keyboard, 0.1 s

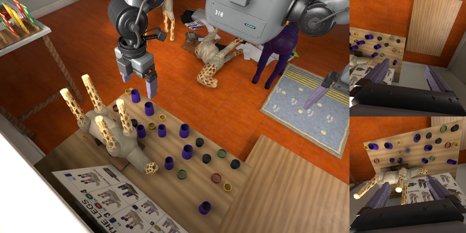R -91 435 407, 0 100 0, 79 0 -62, 94. L 370 346 249, 0 100 0, 79 0 -62, 94. Base. Camera 838, 3 83 56, 100 -3 0

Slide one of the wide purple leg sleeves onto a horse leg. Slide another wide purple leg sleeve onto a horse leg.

R> d2 f6 w1 k1 l2 x32 L> f1 s2 k1 e2 j1 x32
